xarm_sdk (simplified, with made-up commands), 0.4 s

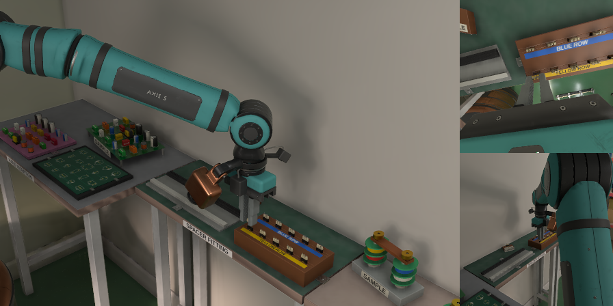R 920 7 72, 0 -1 -100, 75 -66 0, 14. Base. Camera 959 -1019 764, -7 88 -46, 100 8 1
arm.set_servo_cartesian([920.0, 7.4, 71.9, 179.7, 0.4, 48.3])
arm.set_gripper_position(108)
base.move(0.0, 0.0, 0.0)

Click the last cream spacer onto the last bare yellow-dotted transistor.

arm.set_servo_cartesian([921.2, 8.8, 64.7, 179.7, 0.4, 48.3])
arm.set_gripper_position(62)
